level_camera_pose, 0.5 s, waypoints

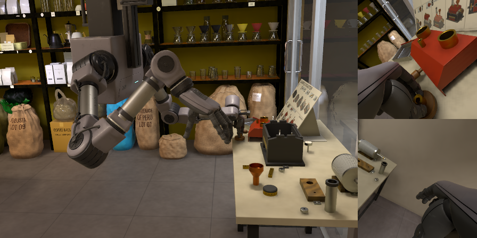R 64 314 926, 0 100 0, 96 0 -28, 96, tips 15 -12 123, 26 105 124, 5 106 125, -16 106 122, -40 102 103. L 304 622 1839, 0 100 1, -38 1 -92, 13, tips 15 -30 124, 21 -59 125, 5 -58 125, -12 -43 56, -28 -40 51. Base. Camera 662, -1 27 96, 100 5 0
R516579481500600500596500472096t500500500i500500500m500500500r500500500l500500500 L576655710500600501462501408013t500500500i500500500m500500500r500500500l500500500 B500500500

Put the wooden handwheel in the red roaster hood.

L576657710500600501462501408000t501481494i499511496m500508496r500501500
